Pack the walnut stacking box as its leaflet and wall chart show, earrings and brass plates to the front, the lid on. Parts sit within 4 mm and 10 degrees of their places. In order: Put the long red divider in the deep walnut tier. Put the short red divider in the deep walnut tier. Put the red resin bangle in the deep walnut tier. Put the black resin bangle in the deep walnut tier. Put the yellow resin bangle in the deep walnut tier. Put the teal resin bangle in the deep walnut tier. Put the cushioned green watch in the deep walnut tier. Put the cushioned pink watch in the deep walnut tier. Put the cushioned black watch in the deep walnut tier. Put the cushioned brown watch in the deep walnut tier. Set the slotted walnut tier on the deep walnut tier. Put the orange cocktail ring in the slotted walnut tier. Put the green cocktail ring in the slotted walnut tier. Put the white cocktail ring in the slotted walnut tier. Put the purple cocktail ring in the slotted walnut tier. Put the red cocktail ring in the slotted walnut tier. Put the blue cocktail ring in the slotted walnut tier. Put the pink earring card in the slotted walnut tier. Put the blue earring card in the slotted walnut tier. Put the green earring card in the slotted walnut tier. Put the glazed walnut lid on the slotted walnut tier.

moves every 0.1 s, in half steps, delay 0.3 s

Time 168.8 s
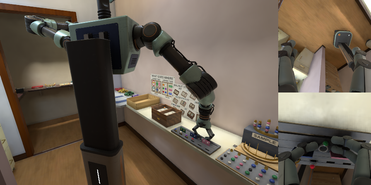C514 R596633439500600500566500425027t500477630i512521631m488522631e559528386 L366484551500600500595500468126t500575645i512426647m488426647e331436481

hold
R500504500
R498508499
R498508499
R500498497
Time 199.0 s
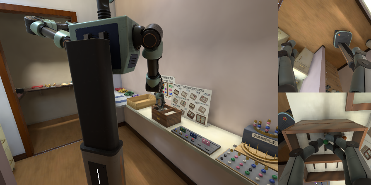C514 R542609534506600497586496551003t500489646i512510646m488508647e518540460 L366484552500600500595500468126t500575645i512426647m488426647e331437480

hold
hold
hold
R502500497
R502506497
R500510497497500500500
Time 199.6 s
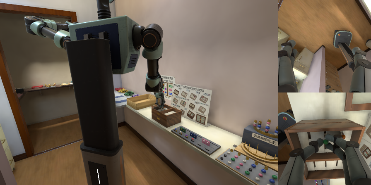C514 R542608534506600497586497551003t500489646i512510646m488508647e517540460 L366484552500600500595500468126t500575645i512426647m488426647e331437480

R501508498
R501504498
R501506498
R500508497
R501498496t500505498
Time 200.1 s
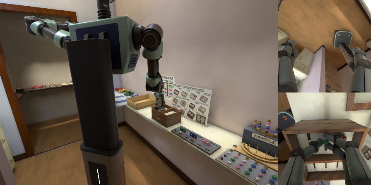C514 R542610534506600496586497551003t500489646i512510646m488508647e518539461 L366484552500600500595500468126t500575645i512426647m488426647e331437480

Rm500499500
Rm500497499
hold
hold
hold
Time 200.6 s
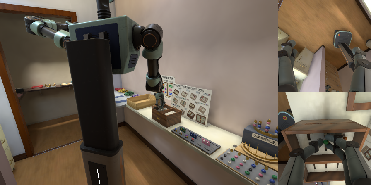C514 R542611534506600496586497551003t500489645i512510646m488509647e518539461 L366484552500600500595500468126t500575645i512426647m488426647e331437480

R500492497t500504498i500497499m500498499
R501486498
R501486498
R502490497
hold
